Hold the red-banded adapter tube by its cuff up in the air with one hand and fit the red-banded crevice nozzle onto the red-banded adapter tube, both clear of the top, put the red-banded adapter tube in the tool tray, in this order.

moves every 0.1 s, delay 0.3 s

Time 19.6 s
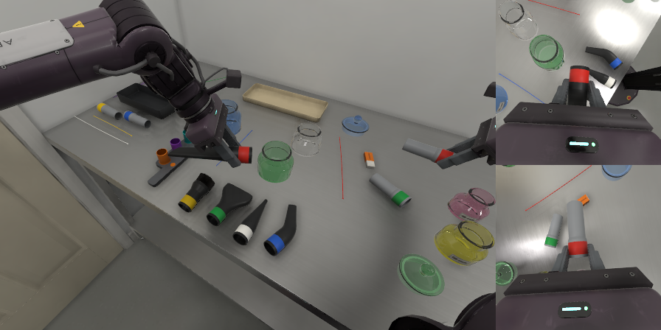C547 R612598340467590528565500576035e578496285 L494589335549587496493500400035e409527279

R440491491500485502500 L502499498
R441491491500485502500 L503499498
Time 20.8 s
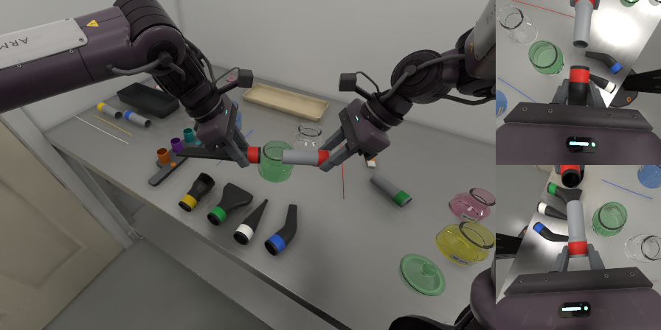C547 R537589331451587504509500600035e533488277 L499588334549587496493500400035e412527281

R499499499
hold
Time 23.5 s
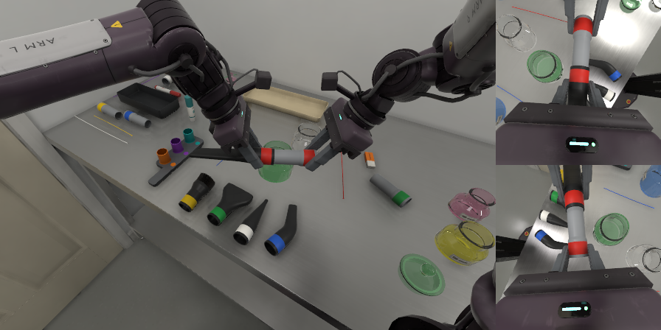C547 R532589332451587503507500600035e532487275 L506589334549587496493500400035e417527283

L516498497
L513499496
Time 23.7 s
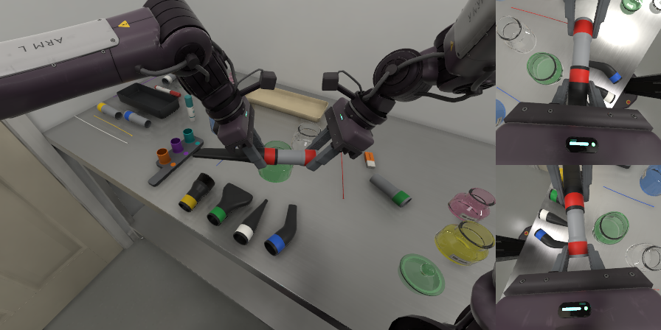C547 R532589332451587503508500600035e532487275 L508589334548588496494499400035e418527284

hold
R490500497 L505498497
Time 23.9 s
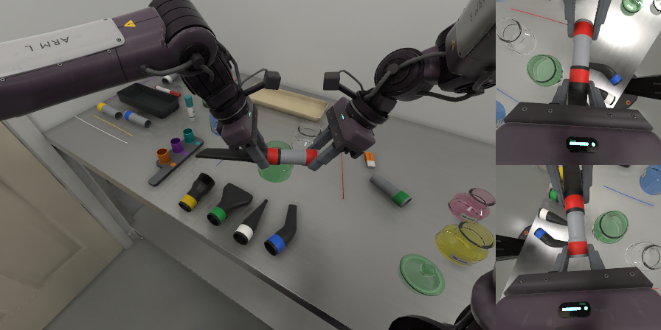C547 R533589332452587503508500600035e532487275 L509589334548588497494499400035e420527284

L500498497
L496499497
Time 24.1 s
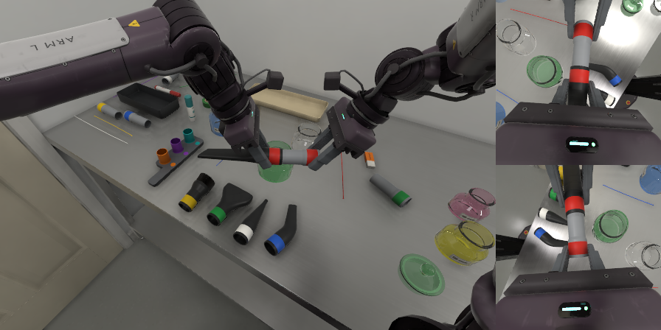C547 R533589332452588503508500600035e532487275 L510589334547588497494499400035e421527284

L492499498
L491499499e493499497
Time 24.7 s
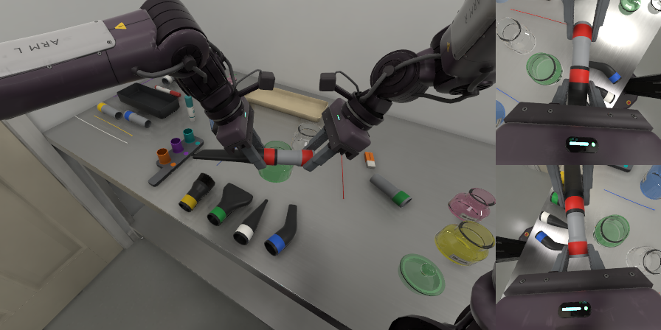C547 R531589332450587503507500600035e532487275 L507589333549587496493500400035e418528283

L499499500
L503499499500499500527
hold
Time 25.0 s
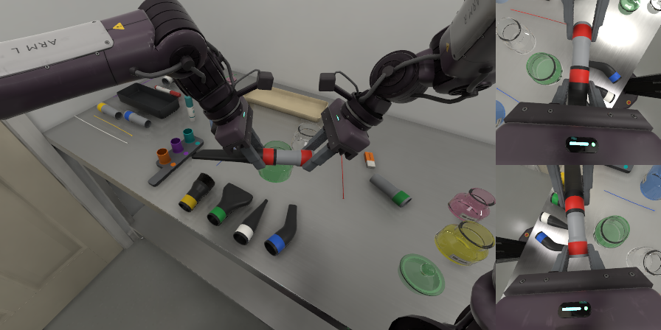C547 R530589332450586503507500600035e532487275 L507589333549587496493500400035e417527283

L501499499
hold
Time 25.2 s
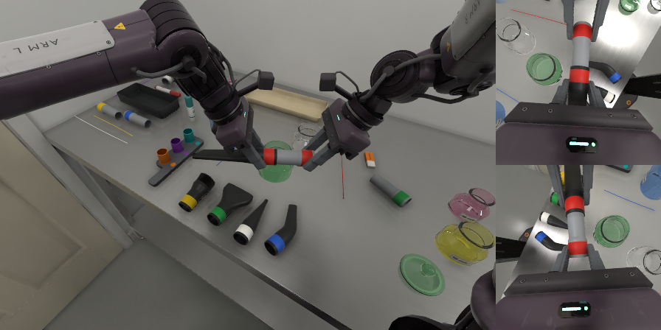C547 R531589332450586503507500600035e532487275 L508589333549587496493500400035e417527283

hold
hold
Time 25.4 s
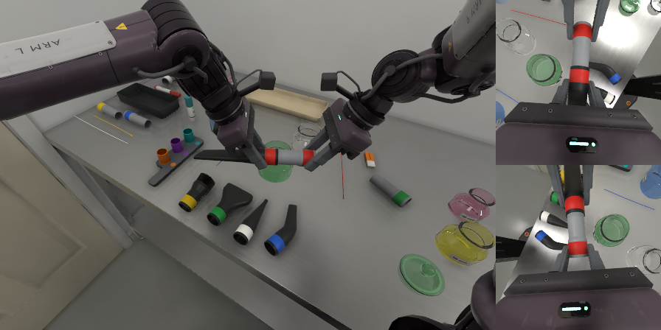C547 R531589332450587503507500600035e532487275 L508589333550587496493500400035e417528283

hold
hold
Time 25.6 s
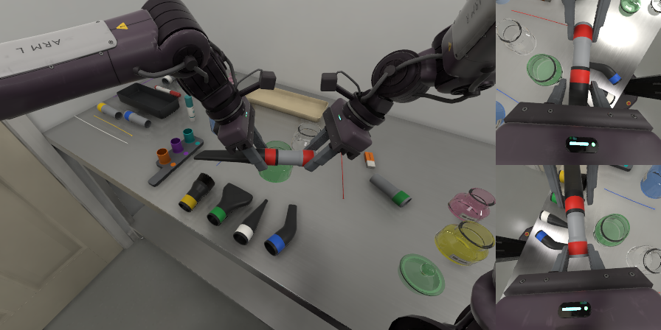C547 R531589332450587503507501600035e532487275 L508589333550587496493500400053e418528283

L499499499
L497496499
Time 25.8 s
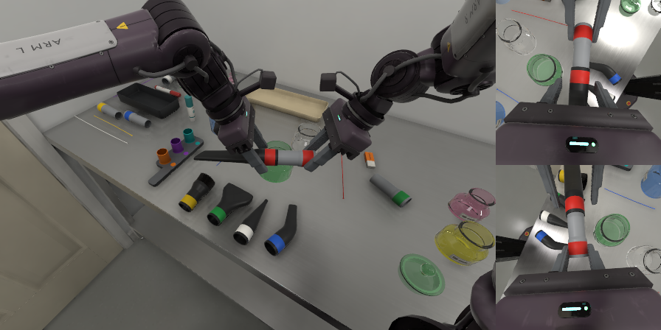C547 R531589332451587503507501600035e532488275 L508589333549587496493500400062e418528283

L493492499
L488486499
L483480499
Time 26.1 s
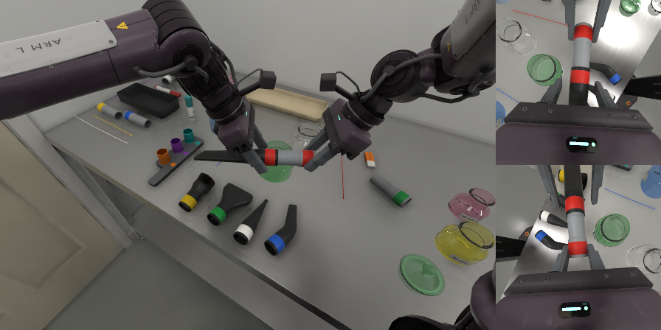C547 R531589332451587503507501600035e532488275 L508589333549587496493500400062e418527283

L476475500
L469473500
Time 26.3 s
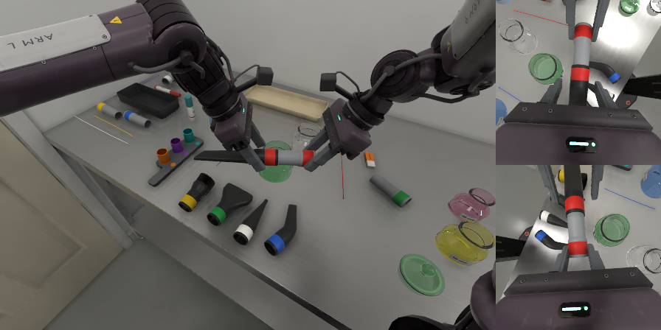C547 R531589332451587503507501600035e532487275 L506587333549587496493499400062e417527283

L463475501
L459478501
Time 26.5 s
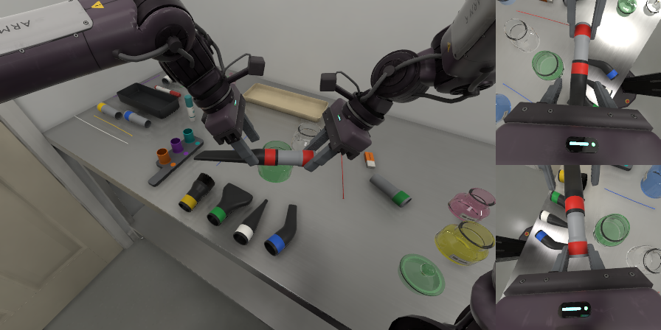C547 R531589332451587503507501600035e532488275 L502582334549587496493500400062e415525281

L460481501e488486485
L465484501e492484485
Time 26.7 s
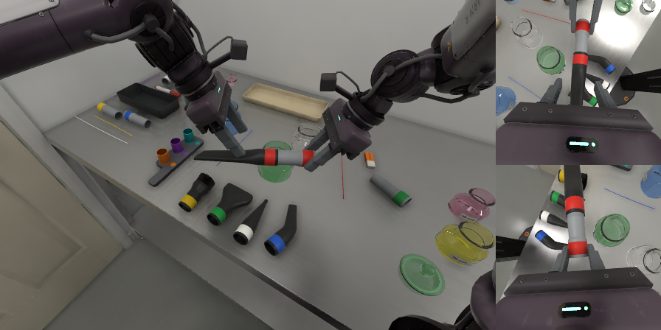C547 R531589332450587503507501600035e532488275 L495576334550587497493500400062e412522278

L476489500e497487489
L486493499e500492494
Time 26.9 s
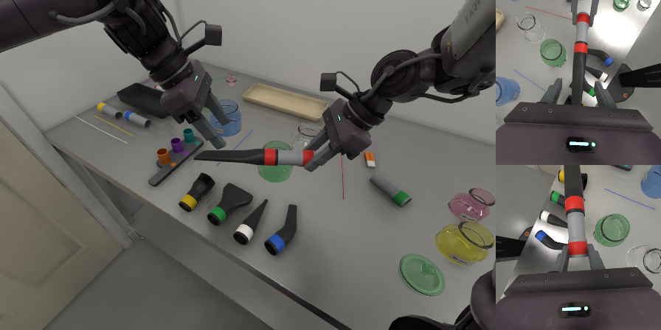C547 R531589332451587503507501600035e532488275 L485571335550587497494500400062e408520275

L493496499e501496498
hold
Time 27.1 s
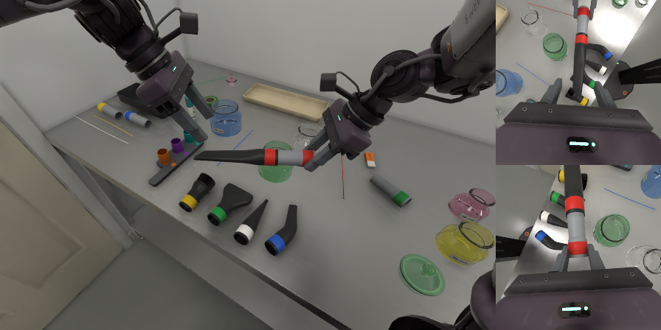C547 R531589332451587503507501600035e532488275 L478568336550587497493500400062e406516271

hold
hold
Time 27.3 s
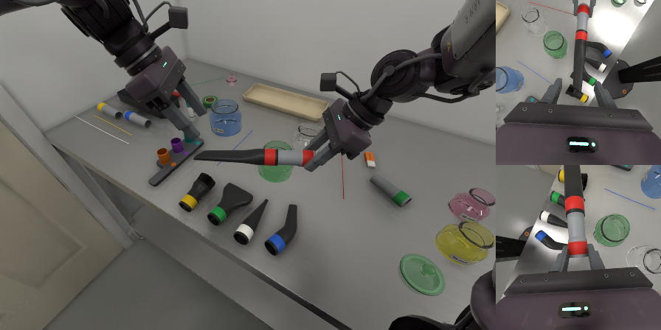C547 R531589332451587503507500600035e532488275 L476567336550587496493500400062e405514270

hold
hold
L501500498
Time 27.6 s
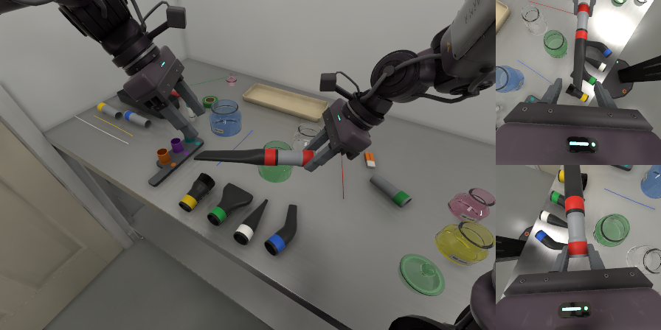C547 R531589332451587503507501600035e532488275 L476567336550587496493500400062e405514269

hold
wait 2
B502501504
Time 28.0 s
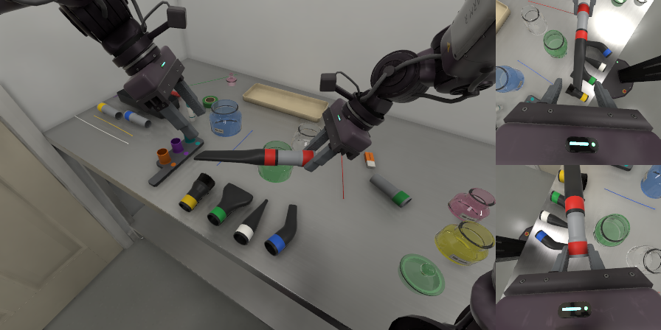C547 R531589332451587503507501600035e532488275 L476567336549587496493500400062e405514269

B507506518
B513511536
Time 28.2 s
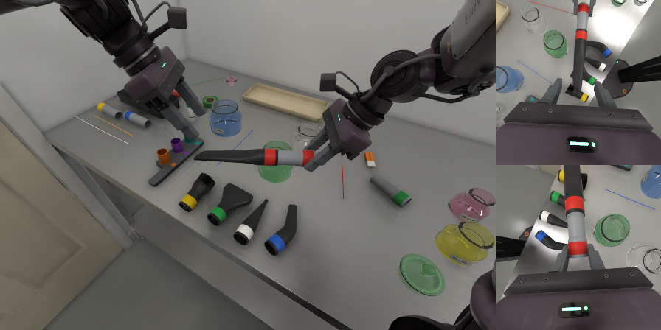C547 R531589332451587503507501600035e532488275 L476567336549587496493500400062e405514269

L495500500 B518515550
B520518557
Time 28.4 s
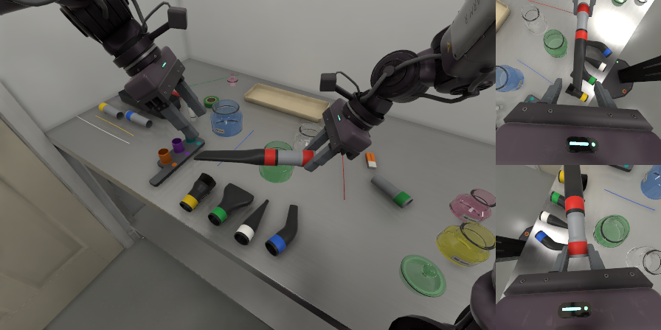C547 R531589332450587503507500600035e532488275 L476567336549587496493500400062e405514270

B520519557
B518516550
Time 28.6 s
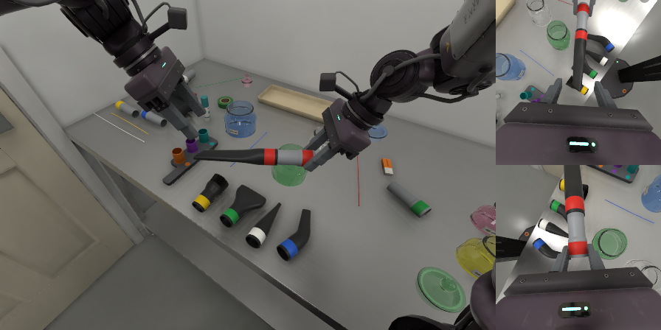C547 R530589332450586503507500600035e530488276 L475567336549587496493500400062e403514270

R503498496501500501500 B513511536
B506505518
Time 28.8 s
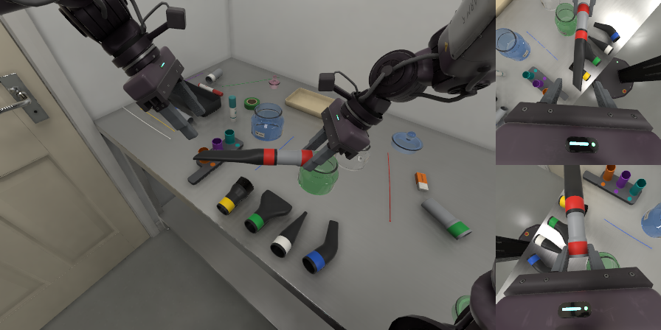C547 R531589332451587503507501600035e535488273 L475567336550587496493499400062e408514270

B503502511
B508504521
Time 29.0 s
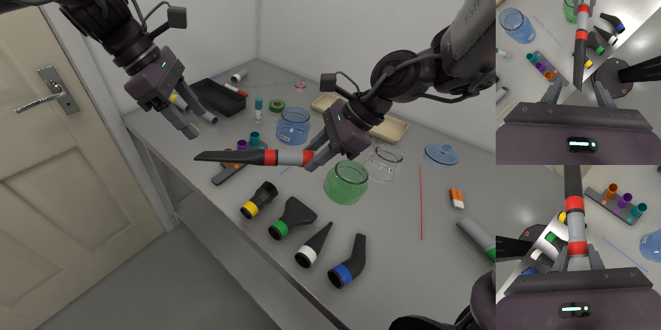C547 R531589331451587503507501600035e535487273 L476567335550587496493499400062e408514269

B516508538
R494500503 B522511552
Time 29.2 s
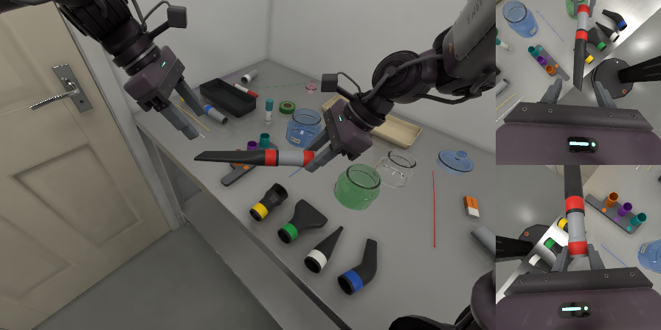C547 R532589331451587503507500600035e534487274 L476567335550587496493500400062e406514269

B525513558
B524512556
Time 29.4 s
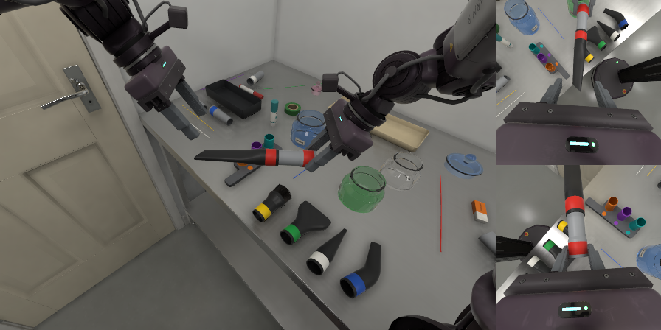C547 R531589332449586504507500600035e532488275 L476566336549587497493500400062e404514271

B520510546
B513506531
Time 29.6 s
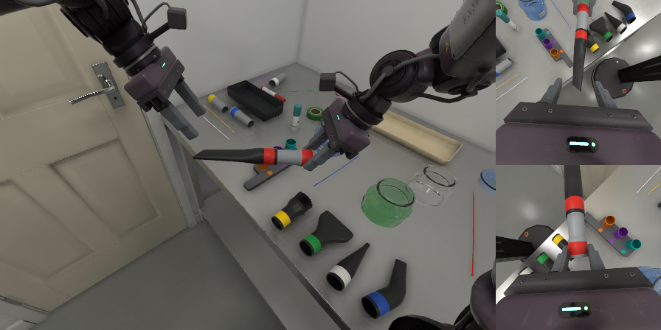C547 R530589332450587503507500600035e534488273 L475567336549587496493499400062e407514271

B505502513
hold
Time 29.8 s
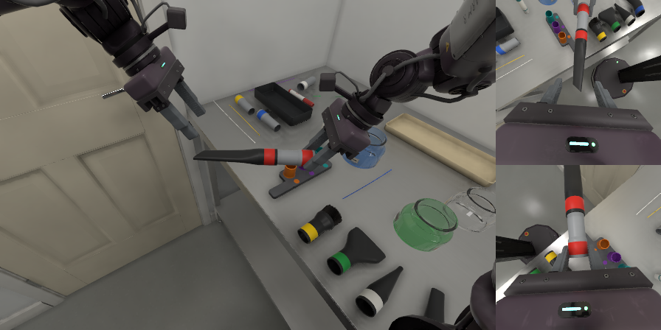C547 R531589331451587503507501600035e535487272 L476568335550587496494499400062e408514269

hold
hold
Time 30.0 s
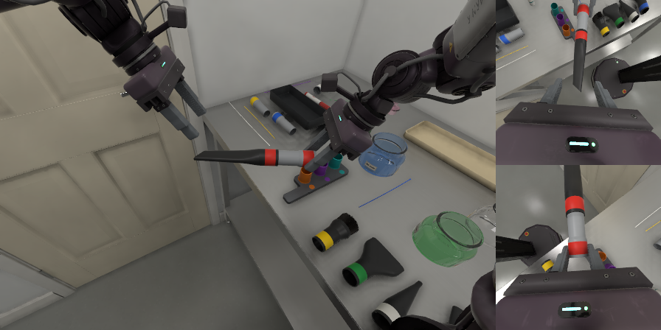C547 R532589331451587503507500600035e534487273 L476567335550587496493500400062e406514268

hold
hold
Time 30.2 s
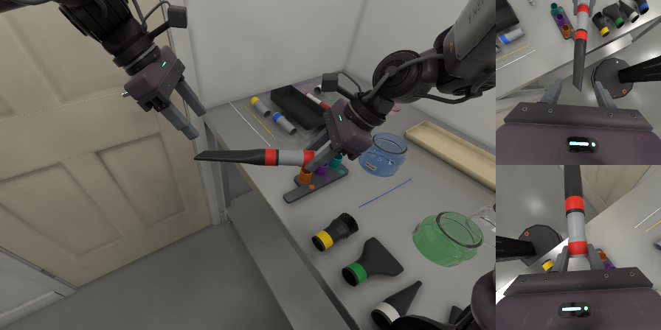C547 R531589331450587503507500600035e533487274 L476567335550587497493500400062e405514269

hold
hold
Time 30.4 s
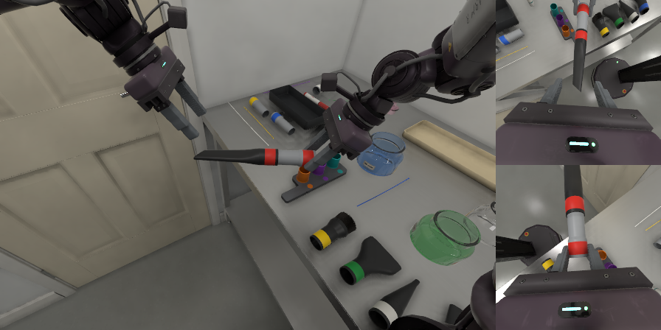C547 R531589332450587503507500600035e532487275 L476567336549587496493500400062e404514269

hold
hold
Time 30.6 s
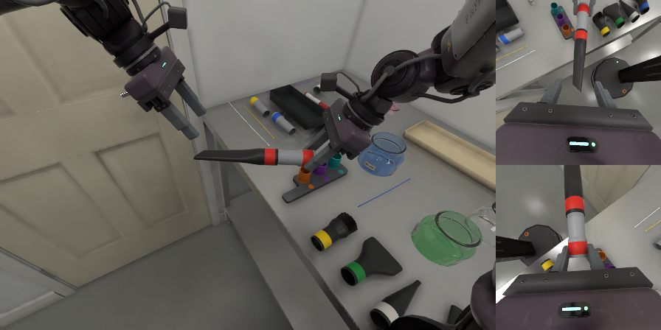C547 R531589332450587503507500600035e533488275 L476567335549587496493499400062e405514269

R506500500500501500500
R515500501500503499500
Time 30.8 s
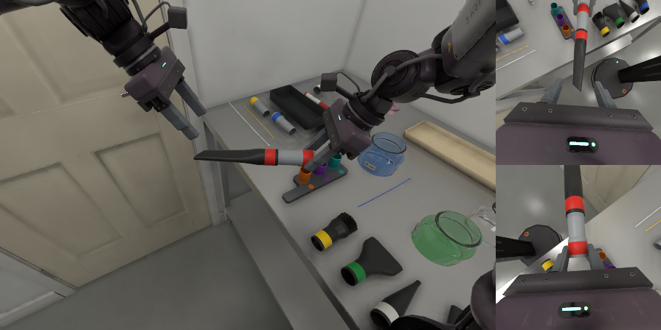C547 R531589332450587503507500600035e532487275 L476567335549587496493500400062e405514269

R528500501500505499500
R540501502501507498500
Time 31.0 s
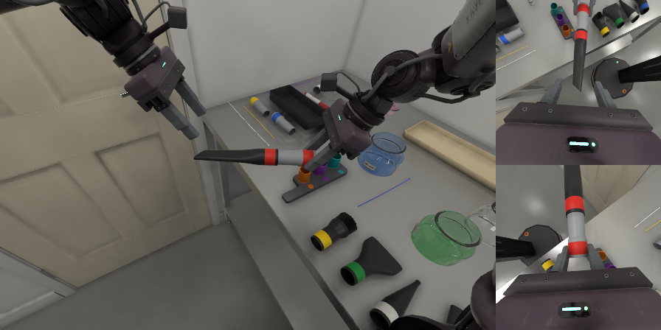C547 R531589332450587503507500600035e532487275 L476567335549587496493500400062e405514269

R550502503501509497500
R557502504501511497500
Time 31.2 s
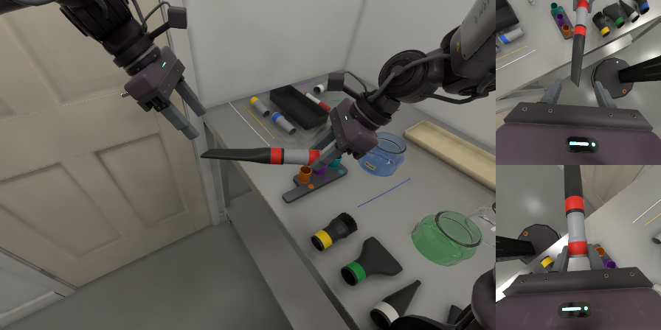C547 R534589332451587504509500600035e534487275 L476567335550587496493500400062e405514269

R559502505501511498500
R559502505501511498500
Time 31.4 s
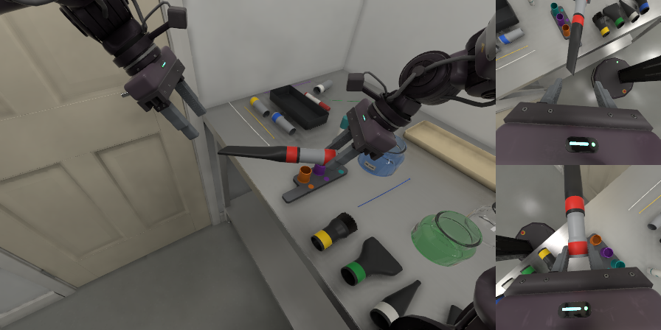C547 R546589333453588508516499599035e537487277 L476567335550587496493500400062e405514269

R559502505501511497500
R558502505501511497500
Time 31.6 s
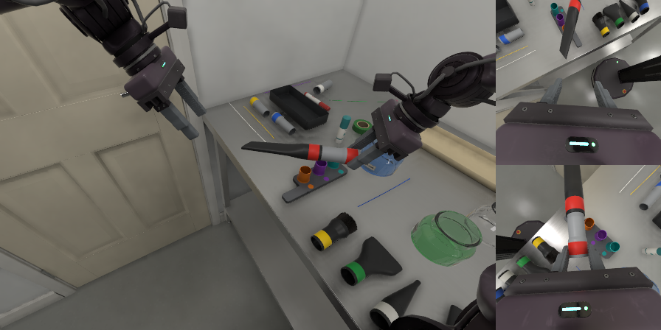C547 R559590334456589513525498597035e542488279 L476567335549587496493500400062e405514269

R557501504502512498500e536506505
R558501504502512498500e538507502
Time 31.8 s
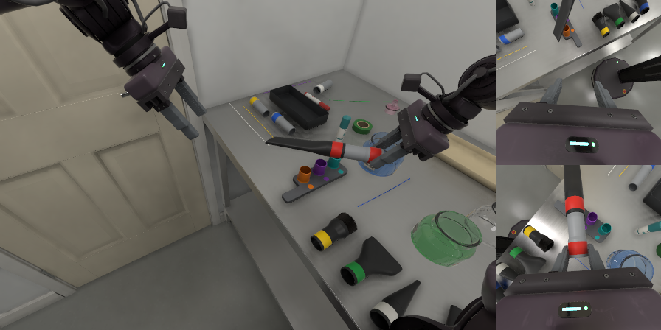C547 R572591335458589517533497594035e549489282 L476567335549587496493500400062e405514269

R559501504502511498500
R558501505502511498500
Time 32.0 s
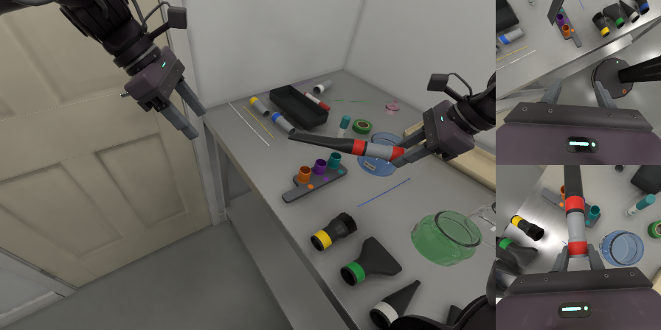C547 R582591336461590520539496592035e556490284 L476567335549587496493500400062e405514269

R558501505502511499500
R557501504503511499500
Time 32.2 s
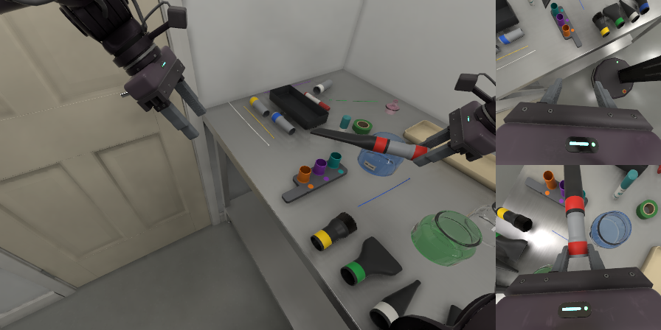C547 R599592338465590525549494587035e564491284 L476567335549587496493500400062e405514269

R558501504503512499500
R558500505503512499500
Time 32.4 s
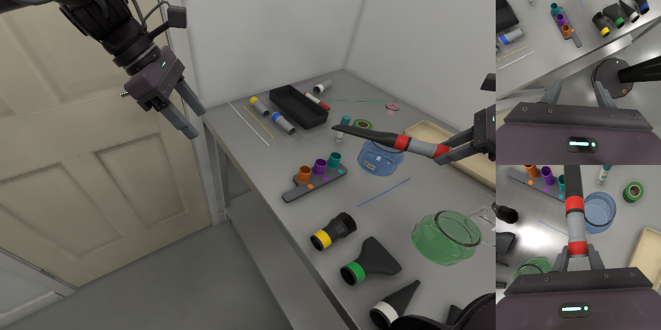C547 R612592339468590529556493583035e573493284 L476567335549587496493500400062e405514269

R558500505503511499500
R558501505504511499500
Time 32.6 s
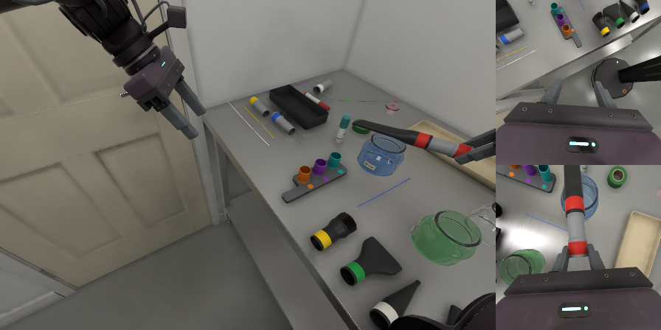C547 R622593339470590532561492579035e582497283 L476567335549587496493500400062e404514269

R557501505504511500500
R557500505504511500500
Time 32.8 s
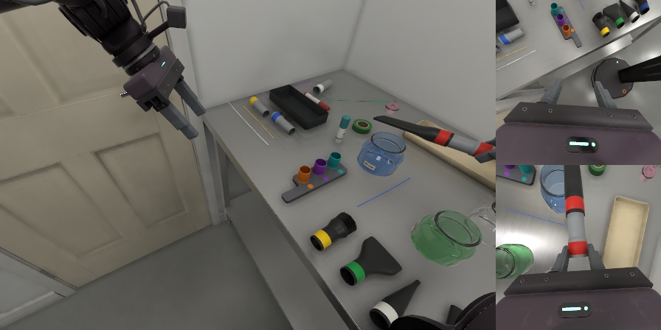C547 R638593341475589538569490571035e590501281 L476567335549587496493500400062e404514269

R553503504503510500500
R546508503503509500500
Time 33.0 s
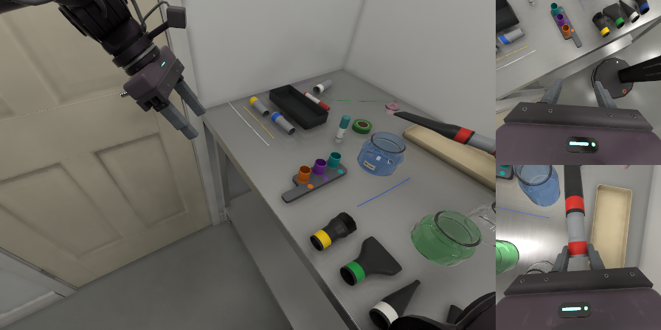C547 R651594342478588542575488565035e599506278 L476567336549587496493500400062e404514269

R533515502503507500500
R519521502502505500500
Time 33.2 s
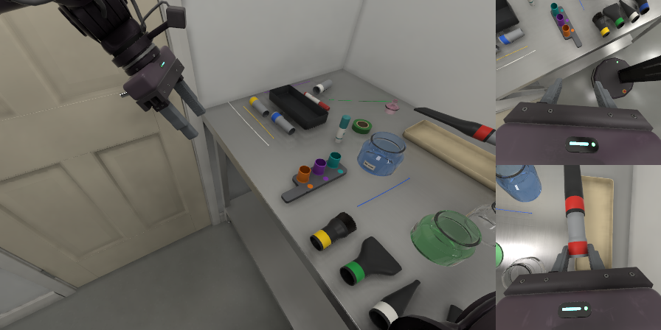C547 R664594343482587545580487559035e608514274 L475567336549587496493500400062e404514269

R508525501
R501525500
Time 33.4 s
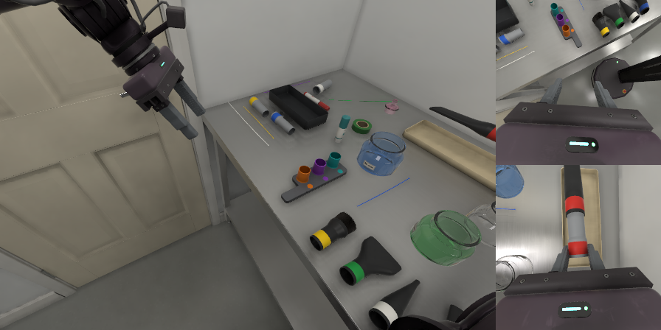C547 R674597344484586548584486553035e615524271 L475567336549587496493500400062e404514269

R499518499501500499500
R498510498
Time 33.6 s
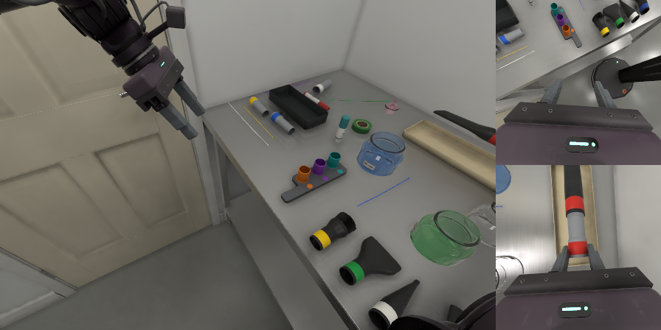C547 R677603345485586549585486551035e618530270 L475567336549587496493500400062e404514269

R498503498
hold
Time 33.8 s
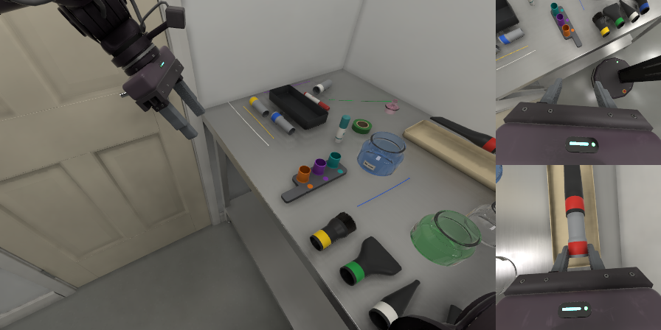C547 R678609345485586549585486550035e619534270 L475567336549587496493500400062e404514269

hold
hold
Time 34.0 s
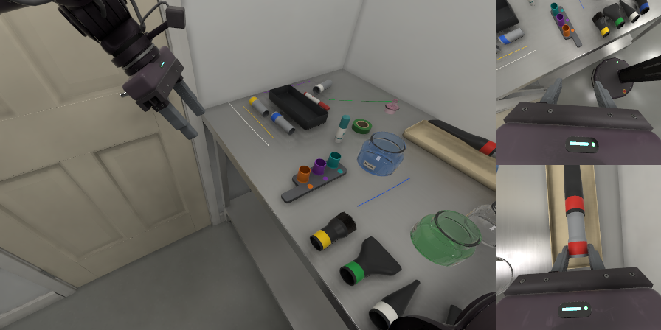C547 R678611345486586549585485550035e619534271 L475567336549587496493500400062e404514269

hold
R497498498
R497497498
R497497498
hold
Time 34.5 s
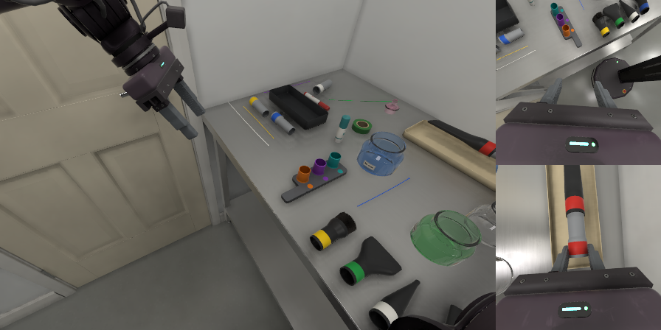C547 R678611345486586549585485550035e619535271 L475567336549587496493500400062e404514269

hold
hold
